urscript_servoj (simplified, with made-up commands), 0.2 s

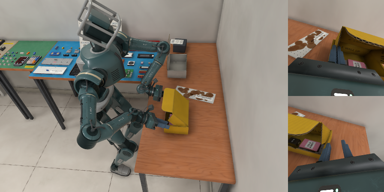R joints 92 70 -125 136 -6 -53 76, 456 -221 133, 86 19 -47, 38 -86 34, 34. L joints 87 4 -129 116 11 -110 136, 451 34 112, 96 10 -26, 11 -99 3, 2. Torso joints 388. Base. Camera 594 -955 1099, -23 68 -70, 97 24 -8
right: servoj([1.6090, 1.2139, -2.1893, 2.3757, -0.1078, -0.9203, 1.3243])
right: rq_move(175)
left: servoj([1.5215, 0.0725, -2.2542, 2.0315, 0.1930, -1.9145, 2.3719])
left: rq_move(251)
set_torso([0.388])
set_base([0.000, 0.000, 0.0000])

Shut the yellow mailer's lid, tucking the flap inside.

right: servoj([1.6736, 1.2680, -2.1141, 2.3777, 0.1915, -0.8269, 0.9878])
right: rq_move(110)
left: servoj([1.5117, 0.0747, -2.2556, 2.0229, 0.1981, -1.9036, 2.3748])
left: rq_move(255)
set_torso([0.391])
